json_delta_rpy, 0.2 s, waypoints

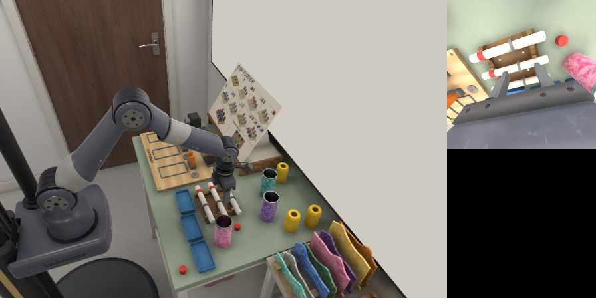R 589 -60 86, -1 1 -100, 0 -100 -1, 55. Base. Camera 260 -776 977, 31 70 -65, 93 -37 5

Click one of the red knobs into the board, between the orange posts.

{"arm": {"position": {"x": 9.9, "y": -50.9, "z": -10.8}, "rotation": {"roll": -0.3, "pitch": -0.1, "yaw": 0.0}}}
